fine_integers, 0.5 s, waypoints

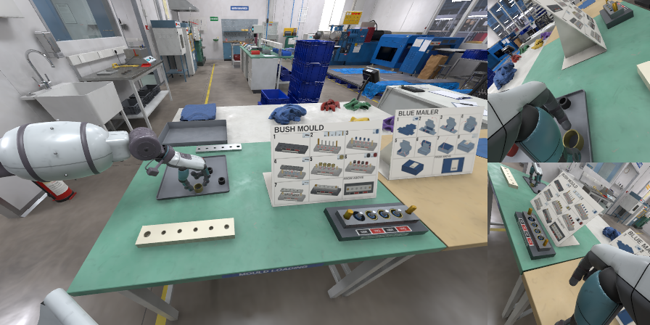R 777 -586 1034, 0 1 -100, 35 94 1, 45, tips 21 13 153, 21 103 155, 9 54 93. L 550 402 884, 1 -1 -100, -81 59 -1, 20, tips 21 -29 153, 23 -86 155, 9 -55 92. Base. Head 26 39. Camera 222 37 1375, 70 33 -64, 43 -90 0
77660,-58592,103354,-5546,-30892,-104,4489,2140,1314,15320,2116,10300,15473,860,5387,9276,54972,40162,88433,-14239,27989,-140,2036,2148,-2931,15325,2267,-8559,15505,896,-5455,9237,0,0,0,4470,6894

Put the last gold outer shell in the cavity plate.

77653,-58530,103374,-5546,-30893,-108,4525,2131,1287,15318,2119,10264,15473,861,5389,9287,54972,40162,88033,-14363,27917,1,186,2236,-4002,15136,2413,-7132,15225,896,-5356,8837,-3,-5,0,4470,6893
